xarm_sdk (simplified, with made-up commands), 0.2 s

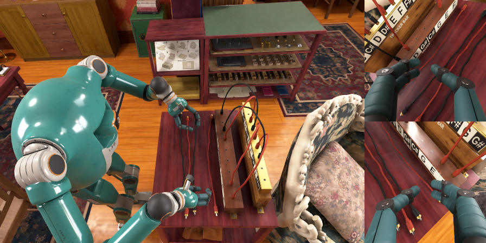R 516 -214 108, 53 47 -70, 80 -55 24, 20, tips 0 -19 145, 12 19 146, -12 19 146. L 489 71 151, 60 -36 -72, -75 -56 -35, 20, tips 0 19 145, 12 -18 146, -12 -18 147. Base. Camera 500 -535 888, -6 65 -76, 100 2 -6
right.set_servo_cartesian([516.1, -213.8, 107.8, 161.4, -42.3, 68.3])
right.set_gripper_position(138)
right.move_thumb(0.0, -19.0, 145.4)
right.move_index(11.5, 18.5, 146.2)
right.move_middle(-11.5, 18.5, 146.3)
left.set_servo_cartesian([488.7, 70.7, 150.8, -154.1, -37.2, -69.6])
left.set_gripper_position(133)
left.move_thumb(0.0, 19.0, 145.5)
left.move_index(11.5, -17.7, 146.3)
left.move_middle(-11.5, -17.9, 146.6)
base.move(0.0, 0.0, 0.0)

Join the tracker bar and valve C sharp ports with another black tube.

right.set_servo_cartesian([508.4, -216.7, 99.8, 163.1, -34.2, 72.3])
right.set_gripper_position(139)
right.move_thumb(0.0, -19.7, 145.4)
right.move_index(11.5, 19.0, 146.1)
left.set_servo_cartesian([490.6, 107.5, 131.6, -159.0, -26.9, -75.5])
left.set_gripper_position(135)
left.move_index(11.5, -17.9, 146.2)
left.move_middle(-11.5, -17.9, 146.7)
